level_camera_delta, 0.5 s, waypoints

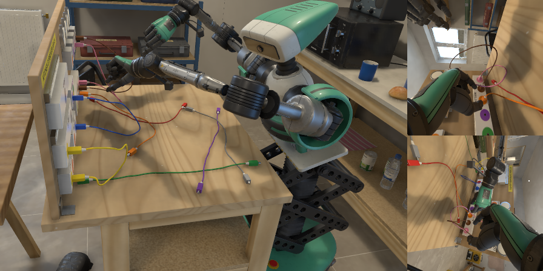R -170 391 1276, -70 71 7, -10 0 -99, 18, tips 15 24 124, 15 70 125, 6 43 74, -10 40 66, -21 39 60. L -275 472 1120, -76 65 -6, 27 23 -93, 19, tips 15 -23 124, 15 -70 125, 6 -43 74, -10 -40 66, -22 -40 59. Base. Camera 569, 4 50 87, 100 -9 0

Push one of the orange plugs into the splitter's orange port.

R463545429517484508501t500500500i499500500m500500499r500500500l500500499 L606472450494489495499t500500500i500501500m500500500r500500500l501501501 B500500500
